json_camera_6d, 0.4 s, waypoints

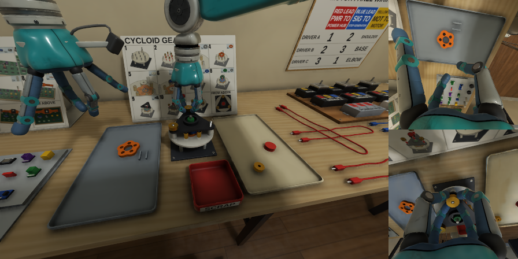R -18 -69 394, 0 78 62, 68 46 -57, 24, tips 0 -19 124, 18 0 123, 0 18 123, -19 0 123. L -215 -43 260, 0 79 61, 88 29 -37, 22, tips 0 18 123, 92 0 112, 0 -18 123, -91 0 113. Base. Head -10 38. Camera 287, 0 -79 -62
{"right": {"position": [-0.018, -0.069, 0.394], "rotation": [0.730, -0.423, 0.537, 0.684, 0.456, -0.569], "gripper": 0.024, "thumb": [0.000, -0.019, 0.124], "index": [0.018, 0.000, 0.123], "middle": [0.000, 0.018, 0.123], "ring": [-0.019, 0.000, 0.123]}, "left": {"position": [-0.215, -0.043, 0.260], "rotation": [0.466, -0.541, 0.700, 0.885, 0.288, -0.367], "gripper": 0.022, "thumb": [0.000, 0.018, 0.123], "index": [0.092, 0.000, 0.112], "middle": [0.000, -0.018, 0.123], "ring": [-0.091, 0.000, 0.113]}, "base": [0.000, 0.000, 0.000], "head": [-0.176, 0.664]}

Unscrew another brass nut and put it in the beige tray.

{"right": {"position": [-0.018, -0.069, 0.395], "rotation": [0.982, 0.122, -0.144, -0.189, 0.611, -0.769], "gripper": 0.027, "thumb": [0.000, -0.021, 0.123], "index": [0.019, 0.000, 0.123], "middle": [0.000, 0.019, 0.123], "ring": [-0.021, 0.000, 0.123]}, "left": {"position": [-0.215, -0.043, 0.260], "rotation": [0.466, -0.541, 0.700, 0.885, 0.288, -0.367], "gripper": 0.022, "thumb": [0.000, 0.018, 0.123], "index": [0.096, 0.000, 0.108], "middle": [0.000, -0.017, 0.123], "ring": [-0.095, 0.000, 0.109]}, "base": [0.000, 0.000, 0.000], "head": [-0.176, 0.664]}
